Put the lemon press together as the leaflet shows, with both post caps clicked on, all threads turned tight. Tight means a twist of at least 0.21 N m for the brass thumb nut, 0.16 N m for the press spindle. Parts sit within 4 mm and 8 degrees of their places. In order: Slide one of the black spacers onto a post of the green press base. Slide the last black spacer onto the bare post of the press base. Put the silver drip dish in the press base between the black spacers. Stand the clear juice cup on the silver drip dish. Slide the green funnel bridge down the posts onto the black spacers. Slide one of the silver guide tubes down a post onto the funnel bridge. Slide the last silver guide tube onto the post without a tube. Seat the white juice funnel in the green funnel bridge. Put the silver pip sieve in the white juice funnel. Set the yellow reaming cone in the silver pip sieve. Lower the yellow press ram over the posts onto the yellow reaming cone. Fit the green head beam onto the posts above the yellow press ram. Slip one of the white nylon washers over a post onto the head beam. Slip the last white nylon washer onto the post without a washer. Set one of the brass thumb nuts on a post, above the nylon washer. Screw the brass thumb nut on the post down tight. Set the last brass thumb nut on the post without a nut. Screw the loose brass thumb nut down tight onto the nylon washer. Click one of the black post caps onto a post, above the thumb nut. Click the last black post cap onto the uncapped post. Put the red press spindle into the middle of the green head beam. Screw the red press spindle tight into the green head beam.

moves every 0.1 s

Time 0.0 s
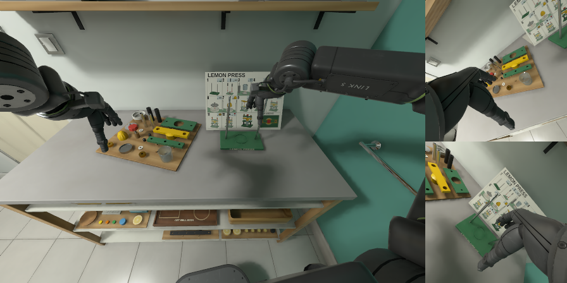C543 R535565354500600500482500598081t513490603i518589604m503590605r489590602l476588586e604523290 L436556317500600500518500402080t513510603i518411604m503410605r489410602l476412586e391501237 E490543

R500499499 L500499499
R500498499 L500498499
R500493499e499494501 L500493499e500494501
R500486499e500487501 L500487499e500487501
R500479498e500479501 L500479498e500479501
R500473498e499475500 L500473498e500475500
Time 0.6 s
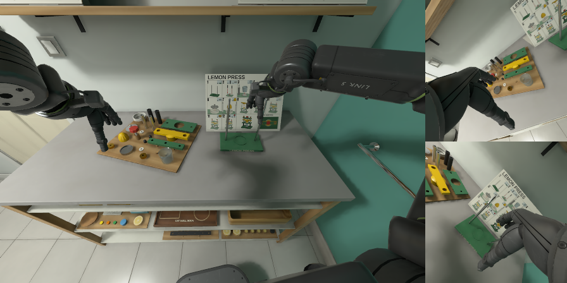C543 R535565354500600500482500598081t513490603i518589604m503590605r489590602l476588586e604523290 L436556317500600500518500402080t513510603i518411604m503410605r489410602l476412586e391501237 E490543

R500469499e499473500 L500469498e501473500
R500469499e499473500 L500469499e501473500
R500471499e499473501 L500471499e501474501
R500473499e499474501 L500473499e500474501
R500474499e499474501 L500474499e500474501
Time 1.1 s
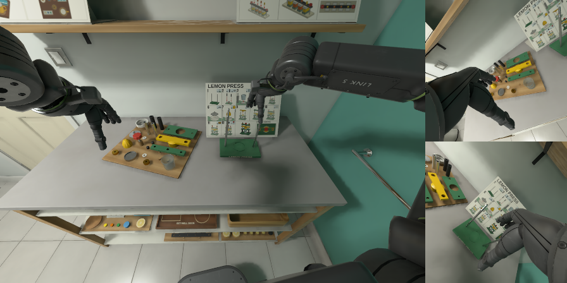C543 R535563354500600500482500598081t513490603i518589604m503590605r489590602l476588586e603523290 L436554317500600500518500402080t513510603i518411604m503410605r489410602l476412586e391500237 E490543

R500474499e499474501 L500475499e500474501
R500474499e500474500 L500475499e500474501
R500474499e500475501 L500475499e500474501
R500473498e500474501 L500474499e500474501
R500474498e500474501 L500473499e500474501
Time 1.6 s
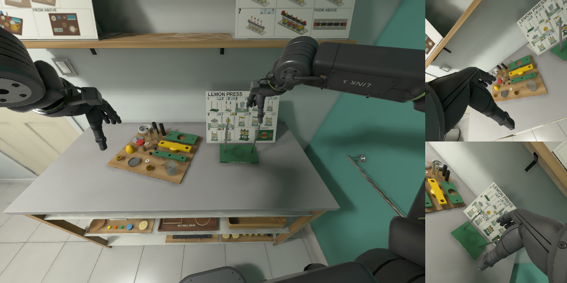C543 R535564354500600500482500598081t513490603i518589604m503590605r489590602l476588586e603523290 L436554317500600500518500402080t513510603i518411604m503410605r489410602l476412586e391500237 E490543

R500473499e499474500 L500473499e500474501
R500475499e499475501 L500475498e500475501
R500476499e499475501 L500476498e500475501
R500479499e500476501 L500479498e500476502
R500485499e500481501 L500485499e500481503
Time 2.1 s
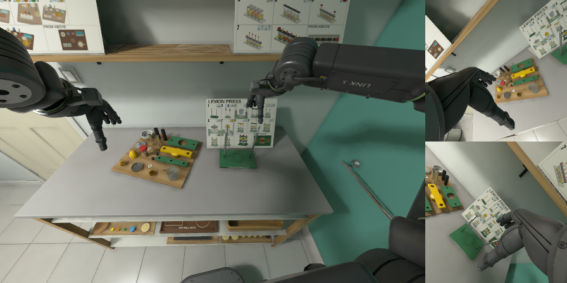C543 R535564354500600500482500598081t513490603i518589604m503590605r489590602l476588586e603522290 L436555317500600500518500402080t513510603i518411604m503410605r489410602l476412586e391499237 E490543

hold
hold
hold
hold
R500498498
hold
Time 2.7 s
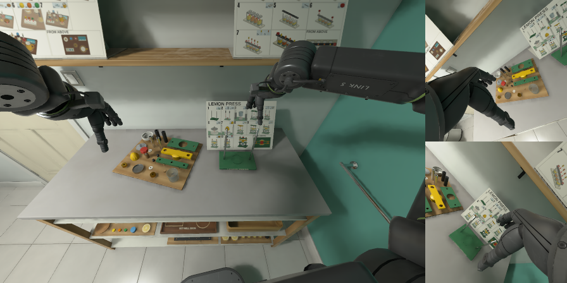C543 R535565354500600500482500598081t513490603i518589604m503590605r489590602l476588586e604523290 L436556317500600500518500402080t513510603i518411604m503410605r489410602l476412586e391501237 E490543

B500500499
B500502494
B501504486
B501507476
B501509467
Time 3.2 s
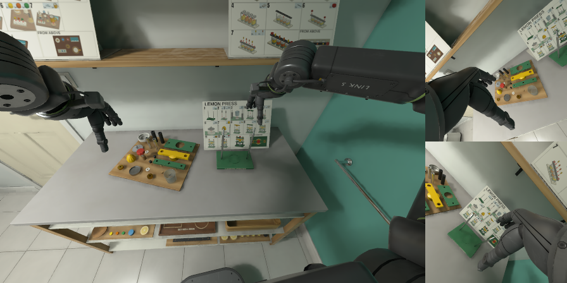C543 R535565354500600500482500598081t513490603i518589604m503590605r489590602l476588586e603523290 L436556317500600500518500402080t513510603i518411604m503410605r489410602l476412586e391501237 E490543

B502512458
B503514450
B503516442
B503517436
B504519430
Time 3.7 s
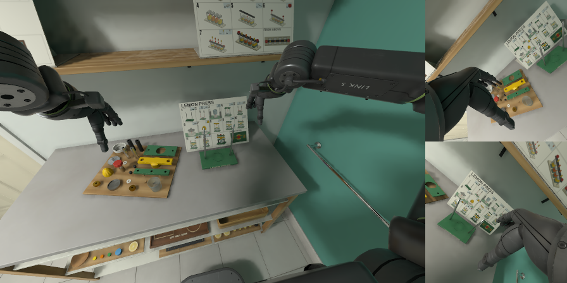C543 R535565354500600500482500598081t513490603i518589604m503590605r489590602l476588586e604523290 L436556317500600500518500402080t513510603i518411604m503410605r489410602l476412586e391501237 E490543

B504521426
B504522423
B504522420
B505522419
B505522420
